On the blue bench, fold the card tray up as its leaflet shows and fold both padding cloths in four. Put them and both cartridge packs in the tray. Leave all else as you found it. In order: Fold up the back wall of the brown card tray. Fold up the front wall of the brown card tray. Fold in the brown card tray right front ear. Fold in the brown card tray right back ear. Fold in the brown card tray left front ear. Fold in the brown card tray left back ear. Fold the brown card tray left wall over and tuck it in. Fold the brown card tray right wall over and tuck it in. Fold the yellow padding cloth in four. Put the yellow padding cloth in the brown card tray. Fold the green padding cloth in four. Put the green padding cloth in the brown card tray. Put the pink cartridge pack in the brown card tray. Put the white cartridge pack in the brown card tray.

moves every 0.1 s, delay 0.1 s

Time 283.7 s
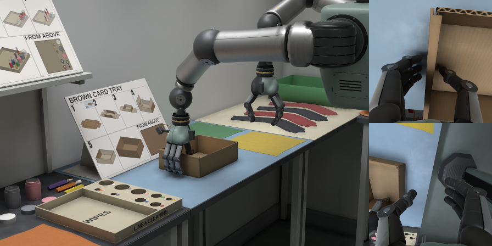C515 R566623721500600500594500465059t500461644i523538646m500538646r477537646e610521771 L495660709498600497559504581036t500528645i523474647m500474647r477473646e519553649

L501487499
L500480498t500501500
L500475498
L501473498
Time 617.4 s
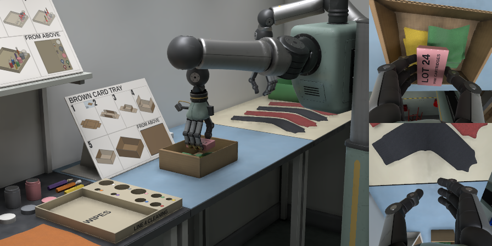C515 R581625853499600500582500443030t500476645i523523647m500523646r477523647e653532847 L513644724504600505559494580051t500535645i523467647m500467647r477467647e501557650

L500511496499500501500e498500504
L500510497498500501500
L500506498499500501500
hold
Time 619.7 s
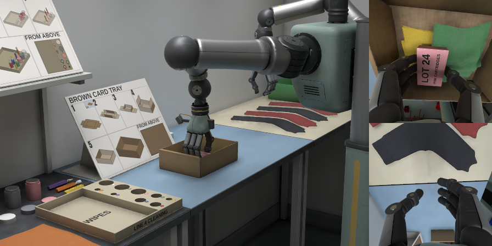C515 R581625853499600500582500443030t500476645i523523647m500523646r477523647e653532847 L512654723501600501560499580051t500535645i523467647m500467647r477467647e498558655

L501504499499500501500
L501502500
L501500500
hold
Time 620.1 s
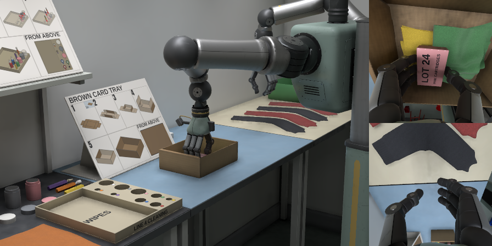C515 R581625853499600500582500443030t500476645i523523647m500523646r477523647e653532847 L512656723500600500560500580051t500535645i523467647m500467647r477467647e498558656

hold
L501501499
L501503500
L501503500
L501503500
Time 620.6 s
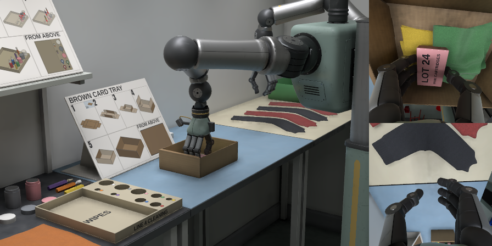C515 R581625853499600500582500443030t500476645i523523647m500523646r477523647e653532847 L512657722500600500560500580051t500535645i523467647m500467647r477467647e498558656

hold
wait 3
Lt500494499
Lt500498500i500501500m500501500r500501500
Lt500502500i500498500m500498500r500498500
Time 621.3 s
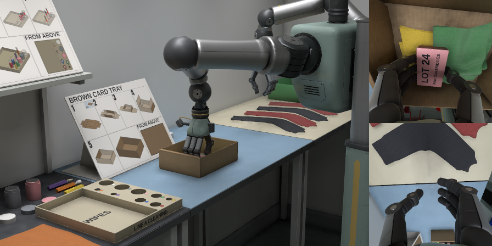C515 R581625853499600500582500443030t500476645i523523647m500523646r477523647e653532847 L512657723500600500560500580050t500535645i523467647m500467647r477467647e498558656

Lt500503500i500497500m500497500r500496500
Lt500503500i500497499m500497499
hold
L501497499t500504501i500497500m500497500r500498500
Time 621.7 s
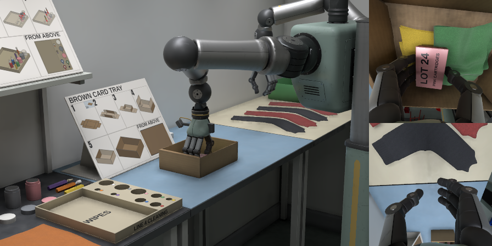C515 R581625853499600500582500443030t500476645i523523647m500523646r477523647e653532847 L512658723500600500560500580055t500537645i523464647m500464647r477464647e498558656

L501493499t500507500i500495500m500495500r500496500
L501490500t500507500r500496500
L501488500t500503500
L501487500i500499500
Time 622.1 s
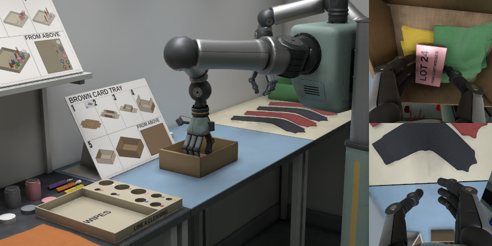C515 R581625853499600500582500443030t500476645i523523647m500523646r477523647e653532847 L512655722500600500560500580064t500542645i523460646m500460646r477461647e498558656

L501487500
L501490499t500499500
hold
hold
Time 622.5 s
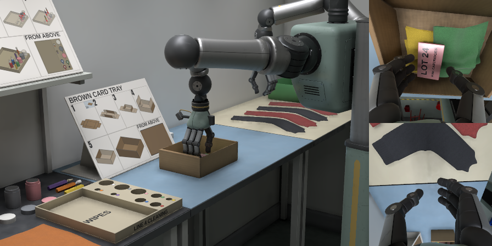C515 R581625853499600500582500443030t500476645i523523647m500523646r477523647e653532847 L512651722500600500560500580066t500543645i523459646m500459646r477459647e499557654

hold
L502488502502498499500
L502476505504495497500
L502474509503494497500
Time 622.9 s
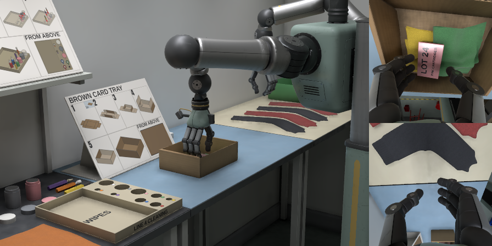C515 R581625853499600500582500443030t500476645i523523647m500523646r477523647e653532847 L512648723501600501559498581066t500543645i523459646m500459646r477459647e499557653

L501478515503492498500e499487506
L500485524501489500500e493483520
L499491532500485501500e490482535
L500494536500484502500e490481542
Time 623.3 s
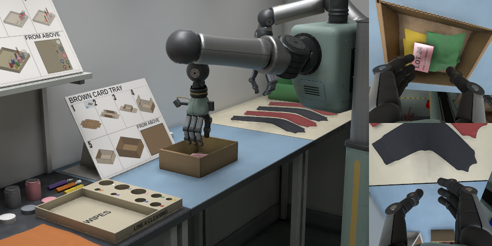C515 R581625853499600500582500443030t500476645i523523647m500523646r477523647e653532847 L512639730503600506548493588066t500543645i523459646m500459646r477459647e499552655

L499494537500484502500
L499494537500483502500
L500495537500483502500
L499495536500484502500
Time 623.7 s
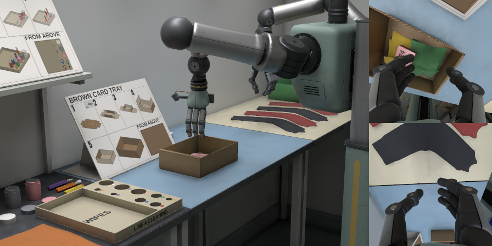C515 R581625853499600500582500443030t500476645i523523647m500523646r477523647e653532847 L511637746499600506524495597066t500543645i523459646m500459646r477459647e495545674

L498495537500484502500
L497497538500483502500
L495498538500483502500t500501500i500499500m500499500r500499500e507489544
L493500538500483501500e508491542
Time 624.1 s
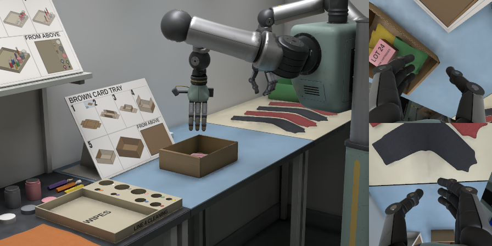C515 R581625853499600500582500443030t500476645i523523647m500523646r477523647e653532847 L510635763496600504499496600066t500543645i523459646m500459646r477459647e495541693

L492500538501484501500i500498500m500498500r500498500e508498539
L491502538501484501500t500501500
L490503538501483501500t500502500r500498500
L489503538501483500500i500499500m500499500
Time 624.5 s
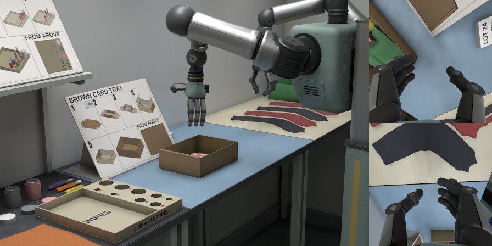C515 R581625853499600500582500443030t500476645i523523647m500523646r477523647e653532847 L506636780494600503474496596068t500543645i523458646m500458646r477458647e499539710

L489503539501483500500i500499500m500499500
L490504538501484501500t500502500i500498500m500498500r500498500
L489504537501484501500
L489504532501485501500i500498500
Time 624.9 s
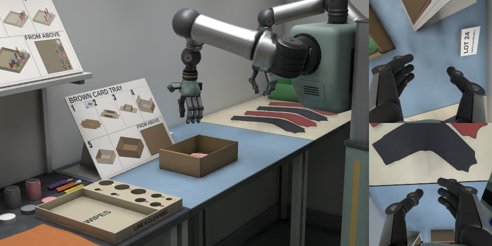C515 R581625853499600500582500443030t500476645i523523647m500523646r477523647e653532847 L501638798493600502450495587070t500545645i523457646m500457646r477457647e504543726

L487506527501486501500
L485509523501492500500t500501500
L483512520
L481514516
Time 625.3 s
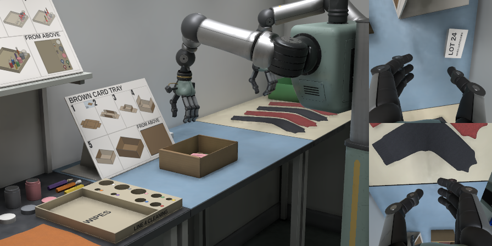C515 R582625853499600500582500443030t500476645i523523647m500523646r477523647e653532847 L495641811493600501435495575072t500546645i523455646m500456646r477456647e511548740

L480515512
L479516510
L482514509
L490507506
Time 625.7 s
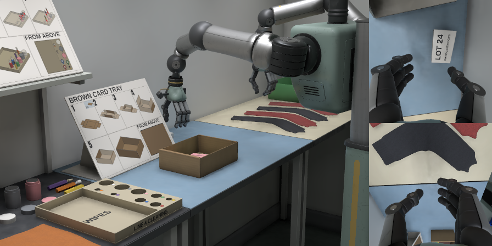C515 R582625853499600500582500443030t500476645i523523647m500523646r477523647e653532847 L486648817493600501435495576073t500546645i523455646m500456646r477456647e517556749

hold
hold
hold
hold
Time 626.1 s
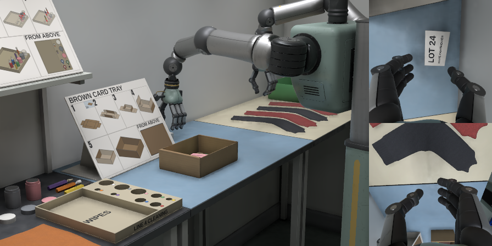C515 R582625854499600500582500443030t500476645i523523647m500523646r477523647e653532847 L483650819493600501435495576073t500546645i523455646m500456646r477456647e521560753

L501500498500499500500
L499502497
L496505497
L493506497
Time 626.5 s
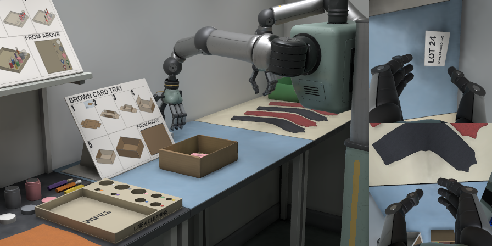C515 R582625854499600500582500443030t500476645i523523647m500523646r477523647e653532847 L483651819493600501434495575073t500546645i523455646m500456646r477456647e521560753

L493507497
L494507497
L496507497
L497507496
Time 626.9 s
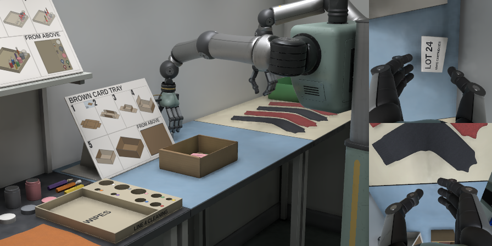C515 R582625853499600500582500443030t500476645i523523647m500523646r477523647e653532847 L479654819493600501434495575073t500546645i523455646m500456646r477456647e523564755

L498508496
L499507497
L501507497
L501507496
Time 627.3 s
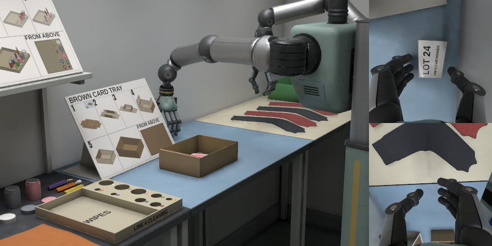C515 R582625853499600500582500443030t500476645i523523647m500523646r477523647e653532847 L478658819493600501434495575073t500546645i523455646m500456646r477456647e525568756

L501507496
L501505497
L501502497
hold
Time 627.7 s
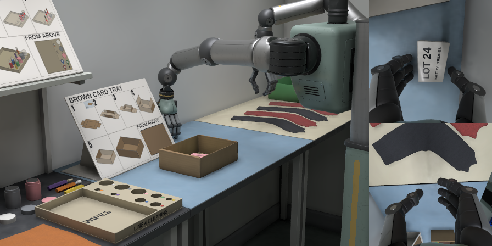C515 R582625853499600500582500443030t500476645i523523647m500523646r477523647e653532847 L478661819493600501434495575073t500546645i523455646m500456646r477455647e525570757

hold
Lt500497500i500504500m500504500r500503500
Lt500495500i500505500m500505500r500505500
Li500505500m500505500
Lt500495500i500505500m500505500r500505500
Lt500495500i500505500m500505500r500505500
